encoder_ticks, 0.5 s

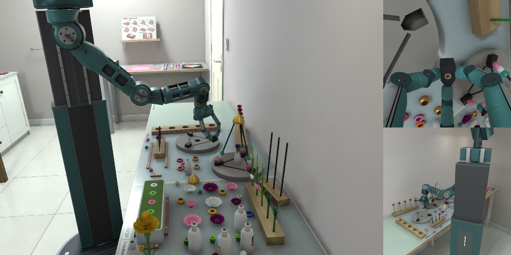R joints -79 38 61 19 -96 71, 194 536 81, 36 21 -91, 92 9 39, 22, tips 0 -18 152, 18 10 153, -17 10 153. Torso joints 724. Base. Camera 1307 -66 620, -85 38 -36, 42 91 -3
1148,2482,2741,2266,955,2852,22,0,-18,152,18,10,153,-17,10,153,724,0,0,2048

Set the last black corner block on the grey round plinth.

1122,2528,2656,2350,1146,3220,8,0,-7,147,4,2,147,-15,8,152,724,0,0,2048
